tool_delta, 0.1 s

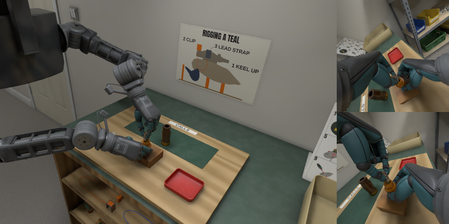R -49 544 646, 48 58 66, 81 0 -59, 14, tips 15 27 124, 15 67 125, 6 45 62, -10 43 56. L -48 482 644, 0 100 1, -78 -1 62, 2, tips 15 -33 124, 16 -55 126, 6 -45 63, -11 -43 55. Camera 614, 3 51 86, 100 -7 0

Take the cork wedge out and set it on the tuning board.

R493499503500499501486t499533486i506469487m500500500r500500500 L501501495500500500498t501491498i501510496m500500501r500500500
